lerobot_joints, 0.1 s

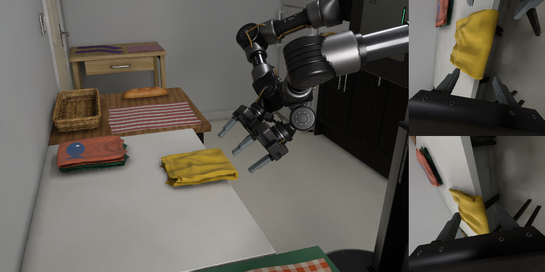R joints 67 36 -121 115 18 -65 4, 528 -143 48, 75 21 -62, -63 -5 -78, 75. L joints 79 -10 -126 99 -76 -66 121, 518 -5 49, 78 -10 -62, -63 -5 -78, 75. Torso joints 801. Base. Camera 820 977 574, -17 -90 -40, -98 19 -2
{"right_j1.pos": 66.5, "right_j2.pos": 35.6, "right_j3.pos": -120.7, "right_j4.pos": 115.4, "right_j5.pos": 17.8, "right_j6.pos": -64.6, "right_j7.pos": 4.3, "right_grip.pos": 69, "left_j1.pos": 79.1, "left_j2.pos": -9.6, "left_j3.pos": -126.0, "left_j4.pos": 98.6, "left_j5.pos": -76.4, "left_j6.pos": -65.5, "left_j7.pos": 121.1, "left_grip.pos": 68, "t1.pos": 800.7, "forward.pos": 0.0, "left.pos": 0.0, "turn_left.pos": 0.0}

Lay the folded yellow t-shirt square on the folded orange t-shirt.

{"right_j1.pos": 62.5, "right_j2.pos": 33.6, "right_j3.pos": -124.0, "right_j4.pos": 111.3, "right_j5.pos": 37.4, "right_j6.pos": -61.7, "right_j7.pos": -11.2, "right_grip.pos": 69, "left_j1.pos": 75.9, "left_j2.pos": -9.7, "left_j3.pos": -127.1, "left_j4.pos": 94.8, "left_j5.pos": -75.1, "left_j6.pos": -70.6, "left_j7.pos": 118.6, "left_grip.pos": 68, "t1.pos": 800.0, "forward.pos": 0.0, "left.pos": 0.0, "turn_left.pos": 0.0}
